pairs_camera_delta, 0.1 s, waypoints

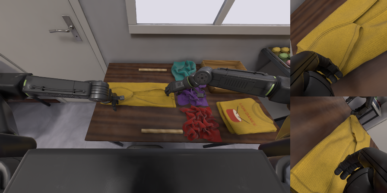R 166 -12 584, 3 39 92, -100 0 4, 42, tips 12 12 104, 18 66 105, 4 67 105, -10 67 102, -23 69 92. L -167 55 553, 3 77 64, 11 63 -76, 42, tips 12 -12 105, 18 -67 105, 4 -67 105, -11 -67 102, -23 -69 92. Base. Head 0 58. Camera 1311, 0 -53 -85

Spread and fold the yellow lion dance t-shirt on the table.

R: position x=-2 y=+18 z=-14 rotation rx=-9.3 ry=-0.1 rz=+3.2 grip=-1 thumb thumb_x=+0 thumb_y=+0 thumb_z=+0 middle middle_x=+0 middle_y=+0 middle_z=+0 ring ring_x=+0 ring_y=+0 ring_z=+0 little little_x=+0 little_y=+0 little_z=+0 | L: position x=-1 y=+0 z=+1 rotation rx=+0.2 ry=+0.3 rz=+0.5 thumb thumb_x=+0 thumb_y=+0 thumb_z=+0 index index_x=+0 index_y=-1 index_z=+0 middle middle_x=+0 middle_y=+0 middle_z=+0 ring ring_x=+0 ring_y=+0 ring_z=+0 little little_x=+0 little_y=+0 little_z=+0 | base forward=+0 left=+0 turn_left=+0.0 | head pan=+0.1 tilt=-0.1
